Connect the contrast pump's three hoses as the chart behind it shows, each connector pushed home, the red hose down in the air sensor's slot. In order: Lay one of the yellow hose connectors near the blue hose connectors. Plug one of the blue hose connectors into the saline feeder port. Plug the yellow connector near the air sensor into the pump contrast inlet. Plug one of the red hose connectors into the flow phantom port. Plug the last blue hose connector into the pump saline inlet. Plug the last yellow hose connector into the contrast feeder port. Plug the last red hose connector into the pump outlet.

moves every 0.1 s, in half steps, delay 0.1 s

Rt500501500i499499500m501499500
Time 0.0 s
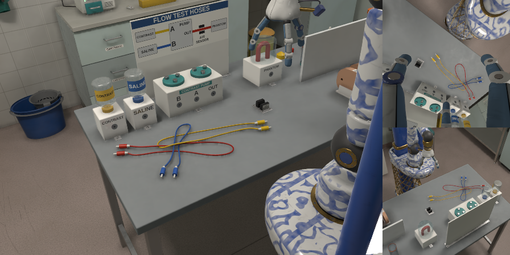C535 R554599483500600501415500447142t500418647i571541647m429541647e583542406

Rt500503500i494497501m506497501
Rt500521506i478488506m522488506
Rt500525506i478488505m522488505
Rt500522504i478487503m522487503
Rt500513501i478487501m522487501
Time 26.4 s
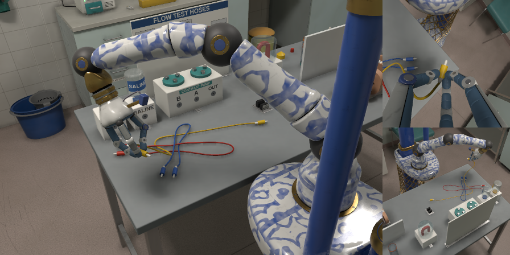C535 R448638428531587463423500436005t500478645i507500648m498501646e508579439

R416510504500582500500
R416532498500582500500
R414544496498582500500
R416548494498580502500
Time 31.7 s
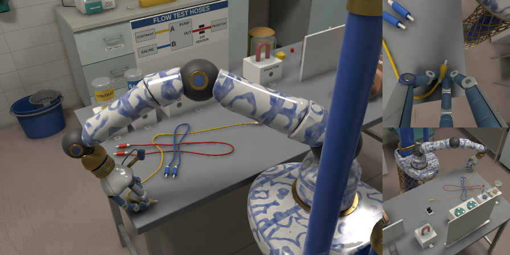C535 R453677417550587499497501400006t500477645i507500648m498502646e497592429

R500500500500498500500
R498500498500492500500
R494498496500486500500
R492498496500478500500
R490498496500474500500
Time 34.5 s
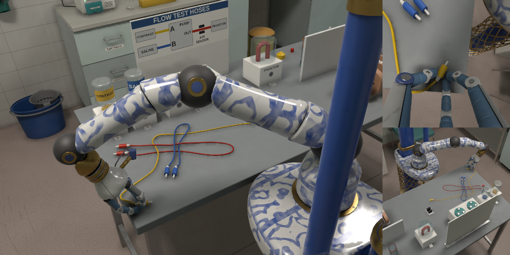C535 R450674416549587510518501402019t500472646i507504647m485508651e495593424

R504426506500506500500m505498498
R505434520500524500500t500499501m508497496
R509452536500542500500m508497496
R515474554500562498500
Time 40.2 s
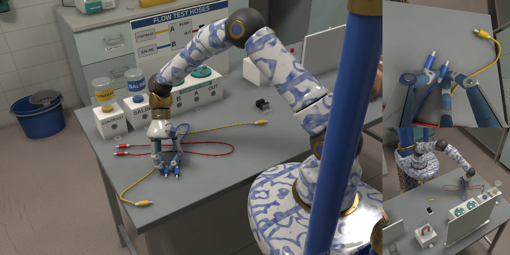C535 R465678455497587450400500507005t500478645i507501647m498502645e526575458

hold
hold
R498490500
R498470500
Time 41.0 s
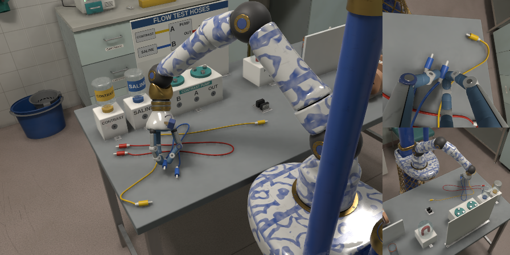C535 R464667456492587451401500516005t500478645i507501647m497502645e531568455

R507466540498566500500
R507464542498576500500t500521490
R507462544500580500500t500524488i467484470m530482472
R507462542500580500500t500527485i464482465m532481467
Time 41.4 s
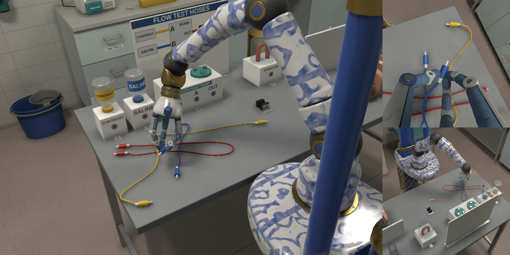C535 R465660464469586460421500561006t500478645i507501647m497502646e541559450

R507464540500580500500t500530482i462481460m535479462
R507468538500580500500
R503480536502580498500
R501496534502580498500t500529483
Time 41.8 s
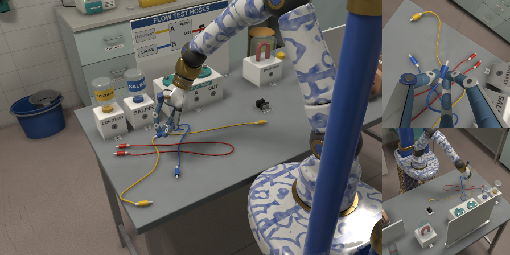C535 R466653474452586483467500595005t500479645i507501647m498502645e547551440

R497506530500580498500
R495512528500580498500
R493514528502580498500
R493516526502580498500
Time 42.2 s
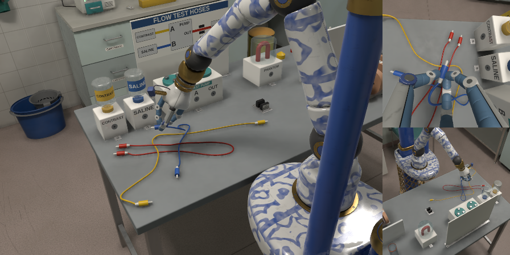C535 R465654481452587512525501597005t500479645i507501647m498503645e544549432

R491516526500580498500
R487520530500580498500
R477528537502576498500
R467538545506568498500
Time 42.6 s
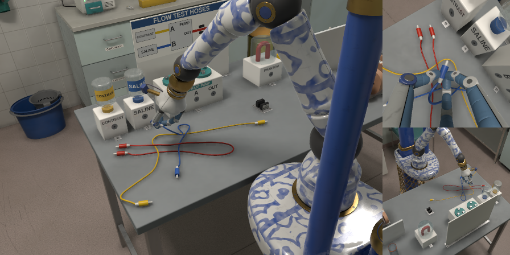C535 R464658488466588534574502567005t500479645i507501647m498503645e528555419

R463540549506552498500
R465536549504536498500
R473528543502522500500
R481520533t500527485i463482464m532480466
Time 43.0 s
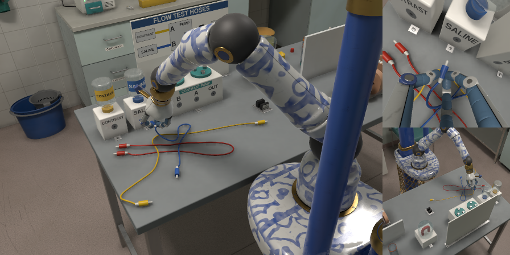C535 R457665498481587545592500538005t500479645i507501647m498502645e510568415

R489508520t500524487i466483469m530482471
Rt500521490i469485474m527483476
R500500500t500520490i470485475m526484476
R500500498502500500500
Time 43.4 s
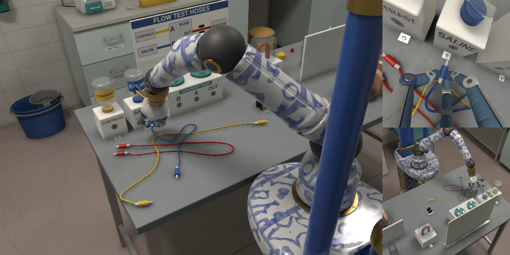C535 R455667502481587546593501537006t500478645i507501647m498503646e509570417

hold
hold
R498502514502496500500
R493502526502492500500
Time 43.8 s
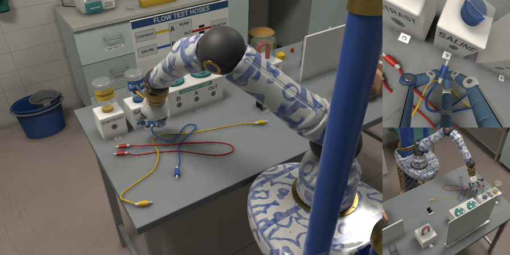C535 R455667502481586547593500537006t500478645i507501647m498502646e508571417

R489504534504492502500
R489502532504492502500
R489500526
R489500520
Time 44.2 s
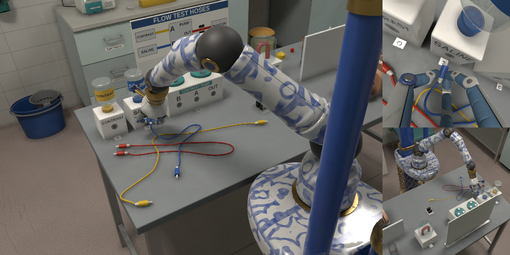C535 R453668508478585548591500542006t500478645i507501647m498502646e508572423

R492500516
R494500514
R494498514t500524487i467484470m530482471
R494500516t500527485i464482465m532480467
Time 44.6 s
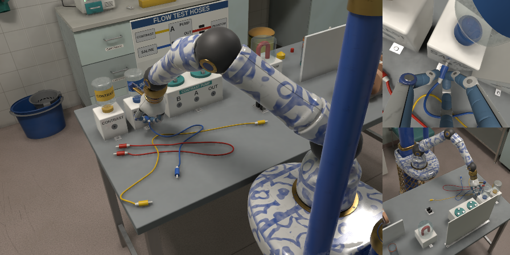C535 R451668511478585548591500542006t500478645i507501647m497502646e507574425

R494500516t500529483i462481461m535479462
R494500518
R491500520
R491502520
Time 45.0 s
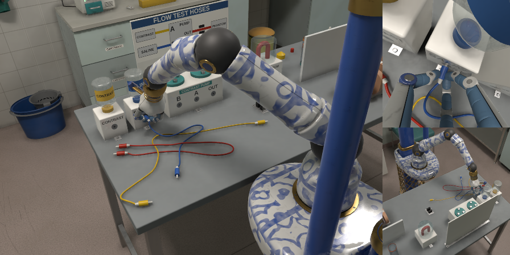C535 R451668512478585547590500543005t500479645i506501647m497503646e507575426

R496500514
hold
R498500512
R500500508
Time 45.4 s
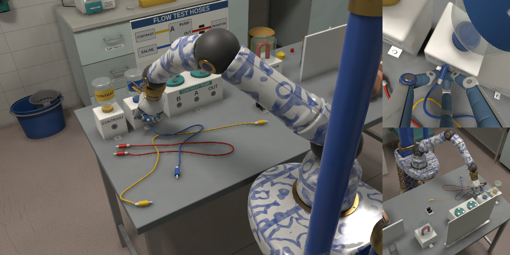C535 R450668513478585547590500543005t500479645i506501647m497502646e507575426

R502500502
R504500496t500529483
R504500496
hold
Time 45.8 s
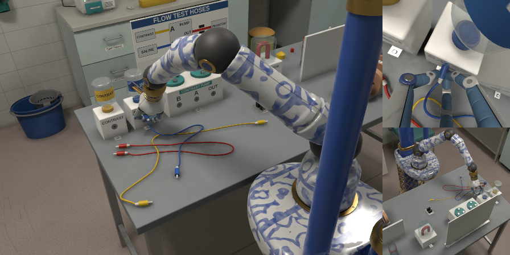C535 R451668512478585548591500542005t500479645i507501647m498502645e507574425

hold
Rt500494499i494499497m503497497
Rt500483499i500503500m495501501
Rt500484498m496502501
Rt500486500
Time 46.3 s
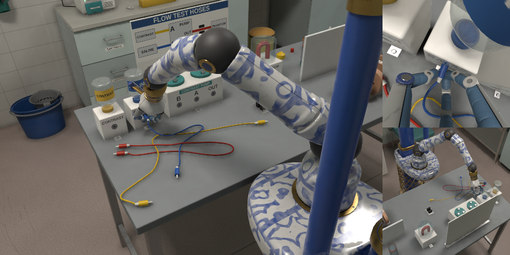C535 R451668512478585548591500542015t500468644i508502647m494502646e507574425

Rt500498502
Rt500504503
Rt500506502
hold
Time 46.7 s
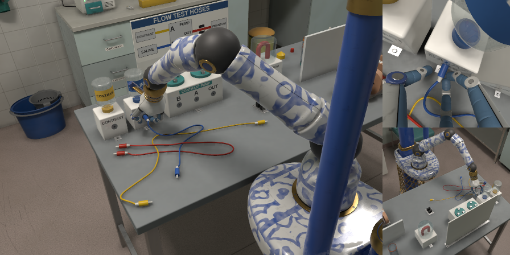C535 R451668512478585548591500542019t500464646i508504647m493504647e507574425

hold
hold
R506484492
R514470482500502500500
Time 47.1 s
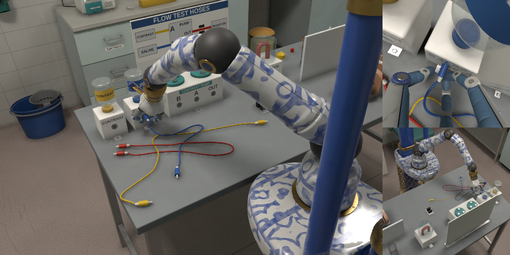C535 R451667511478585548591500542018t500466646i508504647m493504647e508573424

R531460477500510500500
R547460475500522498500
R566472484500538498500
R584486492498550498500
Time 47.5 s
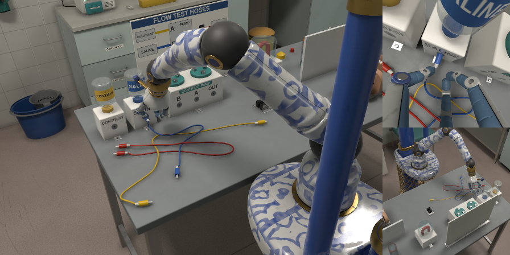C535 R461659507485585551596500528018t500466646i508504647m493504647e510568415

R594496497498558498500
R600498499500564498500
R600498497500564498500
R600500499500566498500
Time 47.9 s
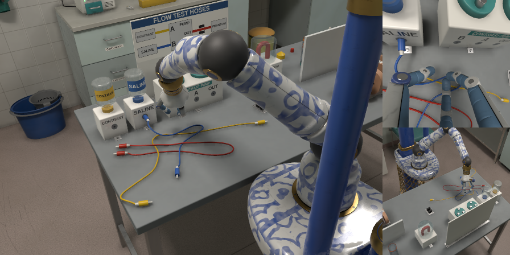C535 R482659506507586551599500486018t500466646i508504647m493504647e508571407

R600500501500566498500
R600500501500564498500
R598500501498564498500
R600500501498564498500
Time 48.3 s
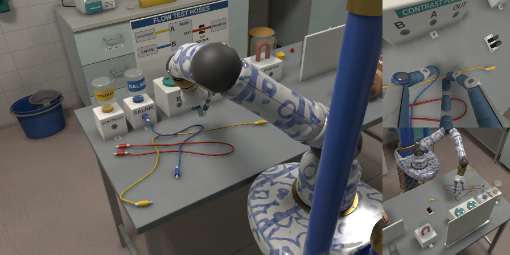C535 R503659506529586542583500444018t500466646i508504647m493504647e504576405

R600500503500564498500
R600500503500564498500e473540529
R596508503500562500500e461562533
R588518502500558500500e463566541
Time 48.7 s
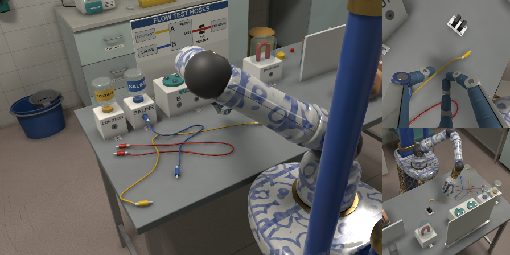C535 R524659505544586525549500413018t500466646i508504647m493504647e499584411

R574524504500548500500e473556545
R562524504498538500500e479552541
R544518501500528500500e487538532
R528510501500518498500e493522520
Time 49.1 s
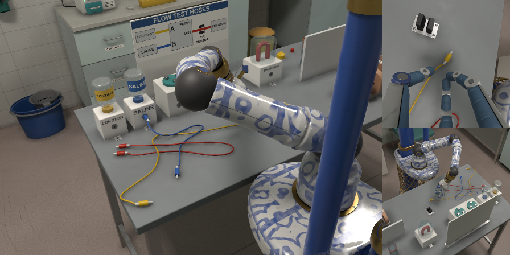C535 R537664506549587511522500402018t500466646i508504647m493504647e494594419

R514504500
R504502502500502500500
R500500500
hold
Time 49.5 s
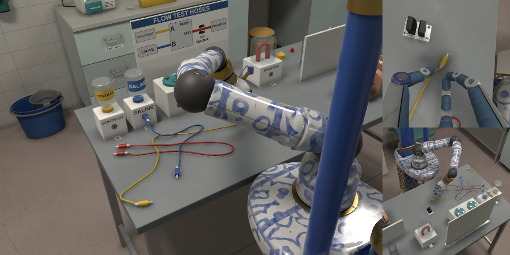C535 R539665506549586509518500402018t500466646i508504647m493504647e494595421

R502500500
R510506502
R522514503
R532526505500502500500
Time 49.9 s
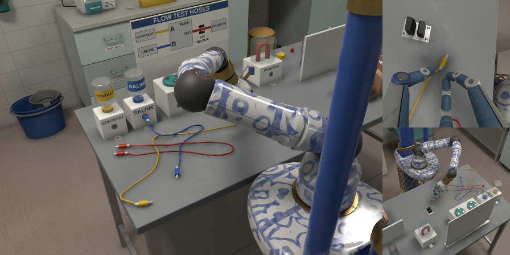C535 R541666506550586509518500402018t500466646i508504647m493504647e494595422

R538534505
R528538505500502500500
R512536502
R502528500
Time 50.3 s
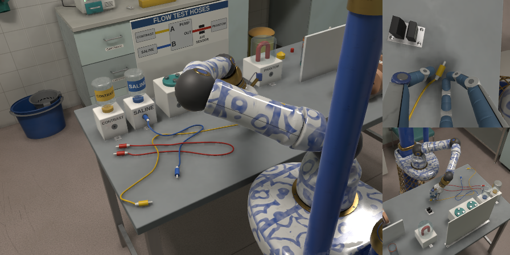C535 R547674507550586508517500401018t500466646i508504647m493504647e494598426

R500520498
R500510500
hold
R500500500
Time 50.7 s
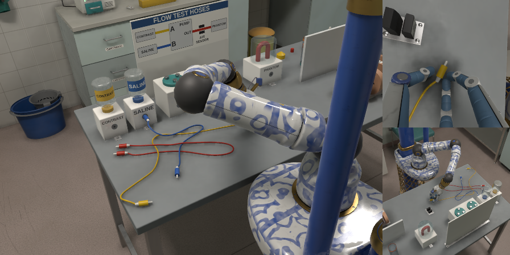C535 R547677507550586508517500401018t500466646i508504647m493504647e493599426

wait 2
R500502500
R500506500
hold
Rm498500501
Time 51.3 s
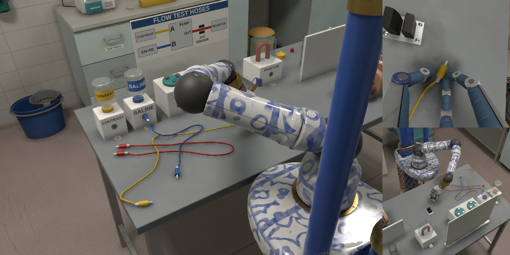C535 R547677507550586509517500401017t500466646i508504647m495504646e493599426

Rm496500502
Rm495500502
Rt500502500i496498499m501499501
R502504500t500504500i495498499m502498500
Rt500504500m502498500
R502506500t500504501m501499501
Rt500504501
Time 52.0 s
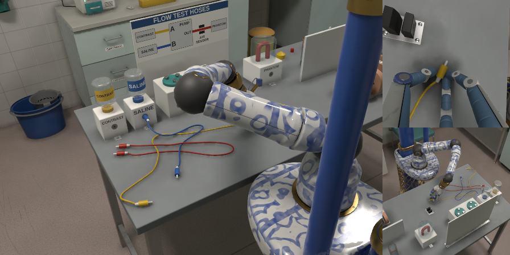C535 R547677507550586509517500401013t500470646i508503648m496502646e493599426

R500508500t500505500
R502510500t500506499
Rt500507499
R502510498
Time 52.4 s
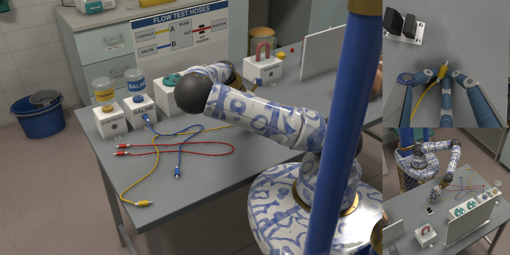C535 R547677507550586510517501401010t500474647i509503648m497502647e493599426

Rt500506498i488495494m507496496
Rt500518492i473487481m522487483
Rt500529484i462481464m533481467
Rt500531482i460480458m536480461
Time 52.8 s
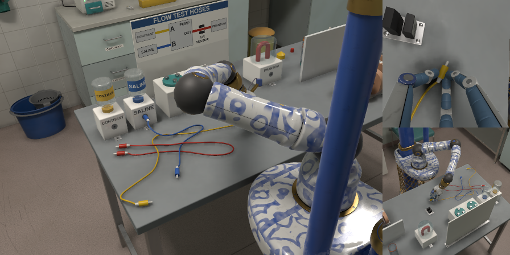C535 R547677507550586510517501401006t500477645i507501647m498501646e493599426

R502504498
R500490498i460481459
R500470498
R498448500498498502500t500527485i462482463m533480465
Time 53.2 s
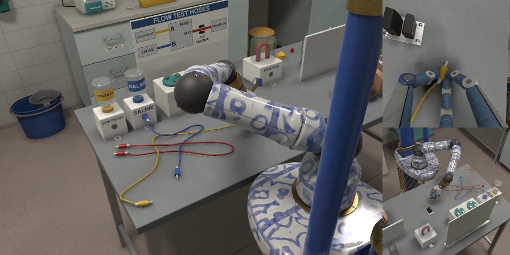C535 R547675507550586509517500401005t500478645i507500647m498502646e494598426

R494438502500490500500t500521490i467485472m528483474
R480450505500472500500i468485474m527484476
R466468509500454500500t500521490
R454482513500438500500
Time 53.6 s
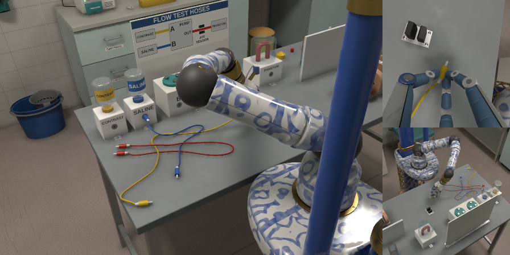C535 R542665508546587518535500406006t500477645i507501647m498502646e496590420

R448490517500428500500i468485473
R443494518500422500500t500522489i466484471m529483473
R441498518500420500500t500525486i464483466m531482468
R441500520500420502500t500528484i461481461m534480463
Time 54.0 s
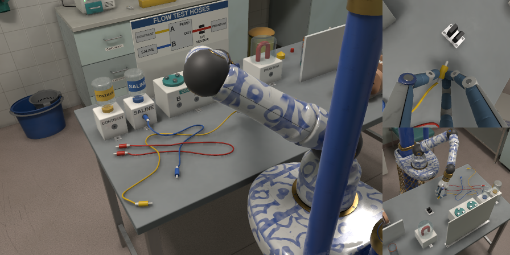C535 R530663512531587539579500439006t500477645i507500647m498502646e503577413

R443500520498420502500t500530483i460481459m535479461
R443502522494420502500t500529483
R441502524492420504500
R443504524496424504500
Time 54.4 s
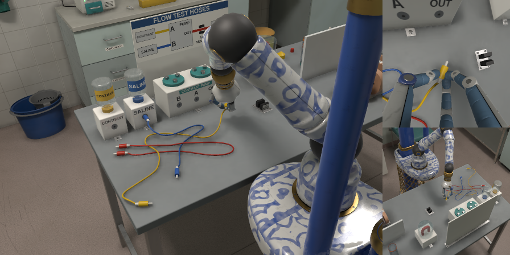C535 R517664517505588546600499492005t500478645i507500647m498502646e519561422

R445506525502430504500
R451508525506442504500
R459510531506458504500
R469512533504476504500
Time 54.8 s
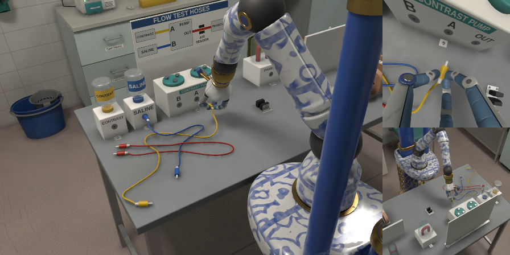C535 R507666523484587547594499533005t500478645i507501647m498502646e532556436

R477512529
R488508518498498502500t500527485i462482462m533480465
Rt500521490i467485472m528483474
Rt500520491i468485474m527484476
